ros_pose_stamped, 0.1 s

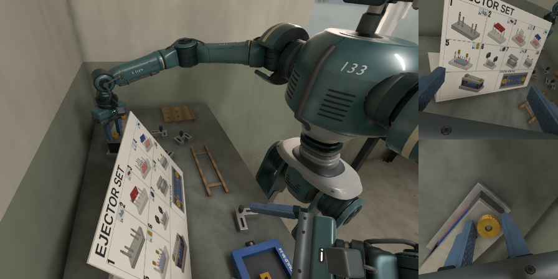R 574 -420 949, 0 0 -100, 84 55 0, 34. L 429 190 1093, 52 -75 -40, -71 -64 28, 110. Base. Camera 592 310 1424, -41 -70 -58, -89 46 7
right_pose: {position: {x: 0.5742, y: -0.4204, z: 0.9489}, orientation: {x: 0.477, y: 0.879, z: 0.001, w: 0.001}}
right_gripper: {position: 0.0341}
left_pose: {position: {x: 0.4290, y: 0.1895, z: 1.0935}, orientation: {x: 0.793, y: -0.269, z: 0.441, w: 0.324}}
left_gripper: {position: 0.1100}
base: {forward: 0.0000, left: 0.0000, turn_left: 0.000}

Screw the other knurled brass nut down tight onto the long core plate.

right_pose: {position: {x: 0.5742, y: -0.4204, z: 0.9489}, orientation: {x: 0.250, y: 0.968, z: 0.002, w: 0.001}}
